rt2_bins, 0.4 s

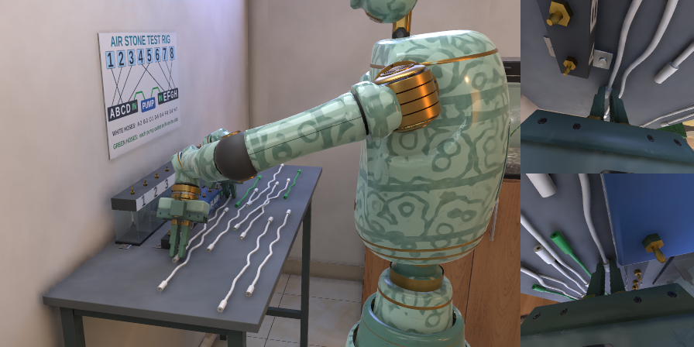R 543 -251 817, 0 -50 -86, 100 0 0, 10. L 543 181 817, 0 49 -87, -100 0 0, 10. Base. Camera 125 1140 1304, 22 -94 -28, -97 -23 0

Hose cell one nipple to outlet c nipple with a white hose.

0 125 130 137 136 122 122 255 125 127 138 120 123 132 255 128 128 128
